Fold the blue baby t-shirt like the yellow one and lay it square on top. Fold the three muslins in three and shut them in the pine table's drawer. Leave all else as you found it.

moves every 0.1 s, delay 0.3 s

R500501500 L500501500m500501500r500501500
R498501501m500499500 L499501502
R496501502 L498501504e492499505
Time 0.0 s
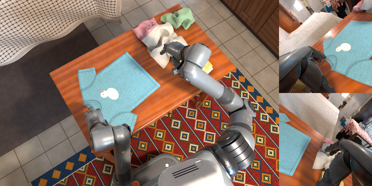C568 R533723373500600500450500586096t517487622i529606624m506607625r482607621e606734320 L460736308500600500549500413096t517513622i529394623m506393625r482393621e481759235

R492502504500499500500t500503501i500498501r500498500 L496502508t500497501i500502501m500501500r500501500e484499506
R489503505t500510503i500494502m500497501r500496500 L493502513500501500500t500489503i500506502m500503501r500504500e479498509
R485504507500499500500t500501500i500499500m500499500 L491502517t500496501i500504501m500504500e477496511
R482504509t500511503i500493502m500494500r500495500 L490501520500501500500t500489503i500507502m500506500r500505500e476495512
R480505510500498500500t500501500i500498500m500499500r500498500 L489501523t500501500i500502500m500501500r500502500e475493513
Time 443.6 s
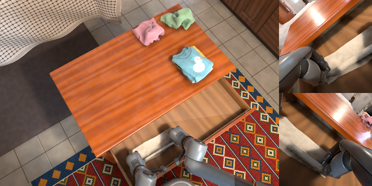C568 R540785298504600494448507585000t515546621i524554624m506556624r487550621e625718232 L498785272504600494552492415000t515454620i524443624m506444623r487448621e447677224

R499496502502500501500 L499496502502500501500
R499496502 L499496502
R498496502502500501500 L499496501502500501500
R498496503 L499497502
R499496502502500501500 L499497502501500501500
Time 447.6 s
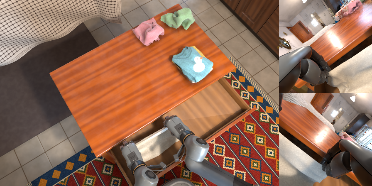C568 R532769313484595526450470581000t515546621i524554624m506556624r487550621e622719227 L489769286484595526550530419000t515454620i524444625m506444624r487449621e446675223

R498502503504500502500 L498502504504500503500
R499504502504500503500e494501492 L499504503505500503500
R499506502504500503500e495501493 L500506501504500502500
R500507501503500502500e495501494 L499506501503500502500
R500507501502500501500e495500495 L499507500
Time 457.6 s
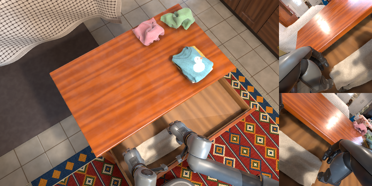C568 R540768301502600496447504585034t517522624i526572625m506572625r485572621e630715238 L496768273502600496553496415034t516478623i526428625m506428625r485428621e440671218

R499491503 L498492503501500501500
R500497502 L499496502
hold
hold
hold
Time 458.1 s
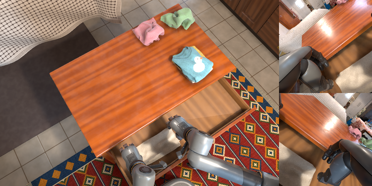C568 R538759304500600499447501585036t517521624i526573625m506573625r485573621e630715240 L493759277500600499553499415036t516479623i526427625m506427625r485427621e438666217

B502500500
B511500500
B526500500
R498502503500500500500 B540500500
B550500501
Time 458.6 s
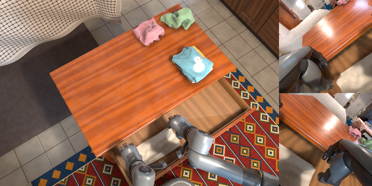C568 R538759305500600499447501585036t517521624i526573625m506573625r485573621e629715241 L493758277500600500553500415036t516479623i526427625m506427625r485427621e438665218

B556500501
B557500501
B554500501
B547500501
B536500500
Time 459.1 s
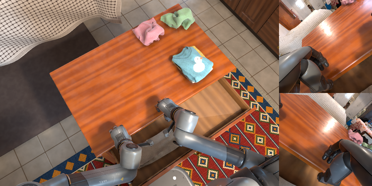C568 R525759327500600499447501585036t517521624i526573625m506573625r485573621e618715260 L480759299500600500553500415036t516479623i526427625m506427625r485427621e427666237

B522500500
hold
hold
hold
hold
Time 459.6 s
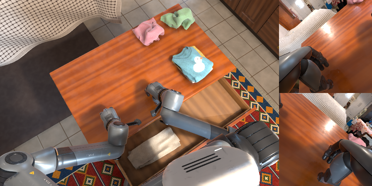C568 R514759345501600499447501585036t517521624i526573625m506573625r485573621e607715280 L470759317500600499553499415036t516479623i526427625m506427625r485427621e415665256

hold
hold
hold
hold
hold
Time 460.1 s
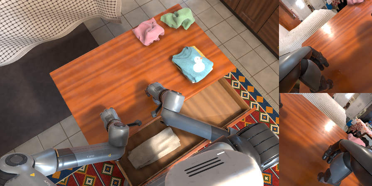C568 R515759344500600499447501585036t517521624i526573625m506573625r485573621e607715280 L470759316500600500553500415036t516479623i526427625m506427625r485427621e415665256

hold
R500499503 L499500502
R500496506501500501500t500499500i500501500m500501500r500501500 L498499503500501500500t500501500i500499500m500499500r500499500
R500492510502500501500 L498497504
R500488514502500501500t500498500i500501500m500501500r500501500 L497495505501501501500t500502500i500498500m500499500r500498500
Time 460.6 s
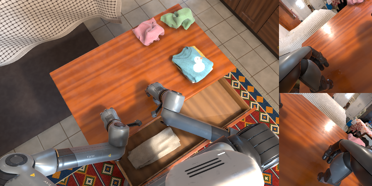C568 R515759344500600499447501585036t517521624i526573625m506573625r485573621e607715280 L470759316500600500553500415036t516479623i526427625m506427625r485427621e415665256

R501485519502501501500i500501500m500501500r500501500 L496494507501502501500i500499500m500499500r500499500
R502483523503501502500t500498500i500502500m500502500r500502500 L495493509501503500500t501502500i500498500m500498500r500498500
R501482525503501502500 L494492510501503500500i500499500r500499500
R502482527503501502500t500498500r500502500 L495492510501503501500t500502500i500499500r500498500
R503484527503501502500i500501500m500501500 L495492510501503501500i500499500m500499500r500499500
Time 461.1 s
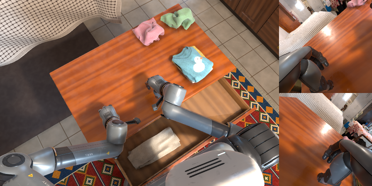C568 R515752352498600503448497585039t517519624i526575625m506575625r485575621e606715283 L469756319499600501551501414039t516481623i526425625m506425625r485425621e415664256

R503485527503501502500t500498500i500501500m500501500r500501500 L495492510502503501500t500502500m500499500r500499500
R503486527503501501500i500501500 L495493510502503500500i500499500e498489500
R503487527503501501500i500501500m500501500r500501500 L495493510501503500500i500499500m500499500r500499500
R503489528503501502500 L495494509501503501500i500499500
R504491529503501502500t500499500i500501500m500501500r500501500 L496494509501504501500t500501500i500499500m500499500r500499500
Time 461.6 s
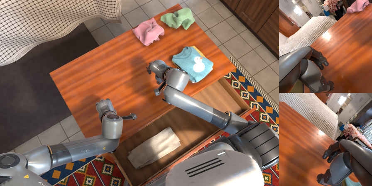C568 R516742367495599509450490586044t517517624i526577625m506577625r485577621e605714291 L466751324498600503545504411043t517483623i526424625m506423625r485423621e414660255

R505492529503501501500 L496494509501504500500i500499500r500499500
R505493528502501501500i500501500m500501500r500501500 L496494510502503500500t500501500i500499500m500499500r500499500
R505493529502501501500 L497495510502503501500
R506493529503501501500t500499500i500501500m500501500r500501500 L497495510501504501500t500501500i500499500r500499500
R506493529503502501500 L498495510501504500500
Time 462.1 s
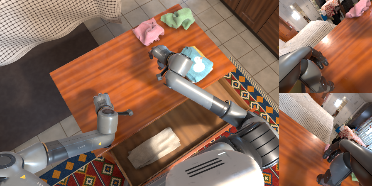C568 R519737383493599514451485586046t516516624i526578625m506578625r485578621e603712299 L463747330498600505540506408045t517484623i526422625m506422625r485422621e413656255

R506494529502502502500i500501500r500501500 L498495509501504500500t500501500i500499500m500499500r500499500
R507494530502501502500 L499495509502504501500
R507494530502501501500t500499500i500501500m500501500 L498495510502504501500t500501500i500499500r500499500e501493503
R508495531502502501500 L499495511501504500500e501492503
R508496531502502501500 L500495510501504500500e501492503
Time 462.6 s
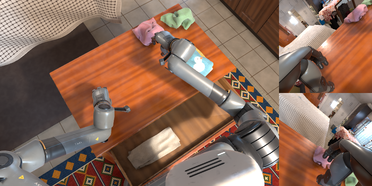C568 R522733399490598517454480587048t516515624i526579625m506579625r485579621e601709307 L462744335497600508533509406047t517485623i526421625m506421625r485421621e413653255

R508497531502501501500 L500496510501504500500e501494503
R509497531502501501500r500501500e496489517 L500496510502505500500t500501500m500499500
R509497531502502500500 L500496510502505500500
R509498529502502500500 L500497509501504501500
R507500525 L500499508501503501500
